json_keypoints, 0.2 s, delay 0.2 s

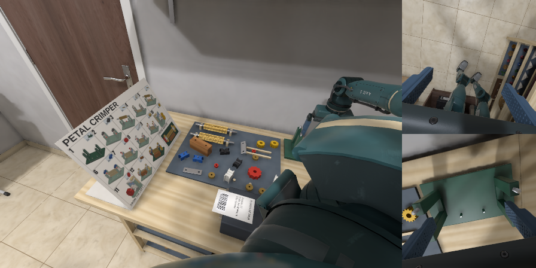R 177 -770 111, 2 -3 -100, -86 -50 0, 110. L 360 329 298, 0 0 -100, 49 -87 0, 110. Base. Head -42 41. Camera 93 -57 585, 56 -51 -66, -67 -74 0
{"right": {"points": [174.6, -766.8, 231.2, 232.8, -737.0, 111.4, 120.6, -802.6, 111.1]}, "left": {"points": [359.8, 328.9, 418.3, 391.9, 272.1, 298.4, 328.4, 385.6, 298.2]}, "base": [0.0, 0.0, 0.000], "head": [-0.733, 0.715]}

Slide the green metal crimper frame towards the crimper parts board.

{"right": {"points": [174.6, -766.6, 178.7, 233.0, -737.1, 59.0, 120.8, -802.8, 58.7]}, "left": {"points": [359.4, 329.0, 418.4, 391.5, 272.3, 298.6, 328.1, 385.7, 298.3]}}
